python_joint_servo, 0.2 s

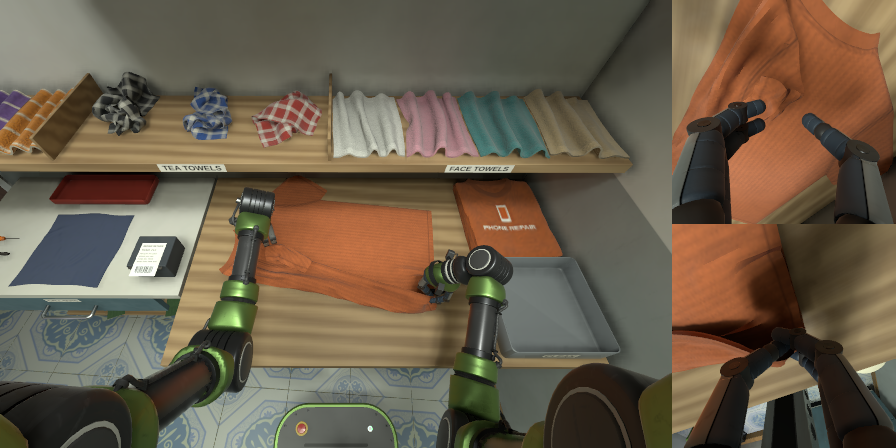R joints 19 -4 105 40 -96 100, 447 -269 77, 0 0 -100, -38 -92 0, 0, tips 0 0 144, 12 -4 143, -12 6 148. L joints -4 17 84 -18 -65 -151, 637 215 104, 0 0 -100, 92 39 0, 40, tips 0 29 145, 12 -28 146, -12 -28 146. Torso joints 706. Base. Head 0 54. Camera 106 0 901, 58 0 -82, 0 -100 0
right.servo_j([0.323, -0.066, 1.834, 0.701, -1.676, 1.751])
right.gripper.move(0.000)
right.move_thumb(0.000, 0.000, 0.144)
right.move_index(0.012, -0.004, 0.143)
right.move_middle(-0.012, 0.006, 0.148)
left.servo_j([-0.067, 0.302, 1.459, -0.322, -1.137, -2.628])
left.gripper.move(0.040)
left.move_thumb(0.000, 0.029, 0.145)
left.move_index(0.012, -0.028, 0.146)
left.move_middle(-0.012, -0.028, 0.146)
torso.move(0.706)
base.move(0.000, 0.000, 0.000)
head.move(-0.001, 0.951)

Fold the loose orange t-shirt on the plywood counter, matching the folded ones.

right.servo_j([0.324, 0.011, 1.734, 0.703, -1.666, 1.717])
right.move_thumb(0.000, 0.030, 0.121)
right.move_index(0.012, -0.024, 0.130)
right.move_middle(-0.012, -0.026, 0.129)
head.move(0.000, 0.951)
